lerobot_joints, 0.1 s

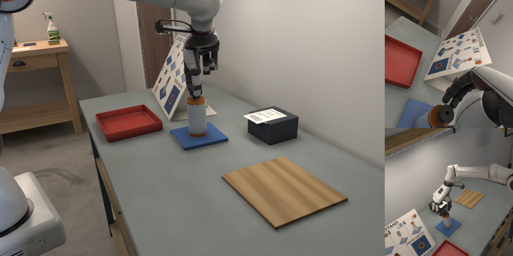R joints 15 20 83 14 81 -108, 662 -27 990, 1 -1 -100, 54 84 0, 46, tips 21 33 176, 34 100 178, 9 100 178, -14 58 94, -30 55 84. Torso joints 396. Base. Camera 88 -764 1271, 55 73 -41, 78 -62 -6
{"j1.pos": 15.3, "j2.pos": 19.6, "j3.pos": 83.4, "j4.pos": 14.5, "j5.pos": 81.3, "j6.pos": -107.6, "grip.pos": 34, "thumb_x.pos": 21.1, "thumb_y.pos": 32.9, "thumb_z.pos": 176.2, "index_x.pos": 34.2, "index_y.pos": 100.3, "index_z.pos": 178.2, "middle_x.pos": 8.8, "middle_y.pos": 100.3, "middle_z.pos": 177.9, "ring_x.pos": -13.8, "ring_y.pos": 57.5, "ring_z.pos": 93.8, "little_x.pos": -30.1, "little_y.pos": 55.3, "little_z.pos": 84.4, "t1.pos": 395.9, "forward.pos": 0.0, "left.pos": 0.0, "turn_left.pos": 0.0}

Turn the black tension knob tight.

{"j1.pos": 15.2, "j2.pos": 29.2, "j3.pos": 69.7, "j4.pos": 4.9, "j5.pos": 102.9, "j6.pos": -130.1, "grip.pos": 34, "thumb_x.pos": 21.0, "thumb_y.pos": 32.2, "thumb_z.pos": 176.2, "index_x.pos": 34.2, "index_y.pos": 100.3, "index_z.pos": 178.3, "middle_x.pos": 8.7, "middle_y.pos": 101.0, "middle_z.pos": 177.6, "ring_x.pos": -13.8, "ring_y.pos": 57.6, "ring_z.pos": 94.0, "little_x.pos": -29.8, "little_y.pos": 55.2, "little_z.pos": 84.3, "t1.pos": 395.9, "forward.pos": -0.1, "left.pos": 0.0, "turn_left.pos": 0.0}
